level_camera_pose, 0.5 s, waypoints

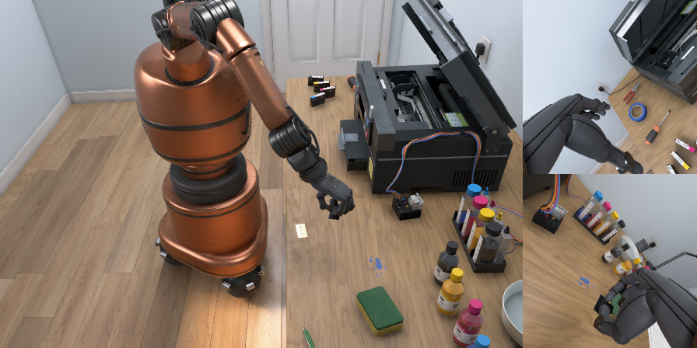R 120 712 750, -3 100 -5, 91 0 -40, 3, tips 14 26 91, 16 46 92, 5 37 55, -8 35 49. L 186 428 1576, 0 100 0, -100 0 4, 81, tips 13 10 103, 18 -89 104, 3 -89 105, -11 -90 102. Camera 855, -4 61 79, 100 7 0
R530678438497600495591500460003t500500500i500500500m500500500r500500500 L547607644500600500400500504081t500500500i500500500m500500500r500500500

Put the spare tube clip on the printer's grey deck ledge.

R547663456497600495592500460000t500504498i501497498
